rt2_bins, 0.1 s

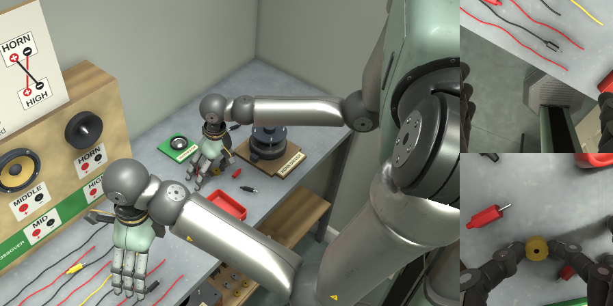R 472 -225 19, -1 -1 -100, 65 76 -1, 19, tips 0 -19 145, 23 78 145, 0 17 146, -23 79 145. L 501 194 201, 0 0 -100, 0 -100 0, 126, tips 0 76 145, 23 -74 147, 0 -74 147, -23 -74 147. Base. Camera 226 616 1001, 17 -67 -72, -97 -25 1

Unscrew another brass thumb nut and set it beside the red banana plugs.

0 128 128 127 128 128 128 247 128 125 130 128 128 128 128 132 130 128 128 128 128 128 128 128 128 128 0 128 128 128 128 128 128 128 128 128 128 128 128 128 128 128
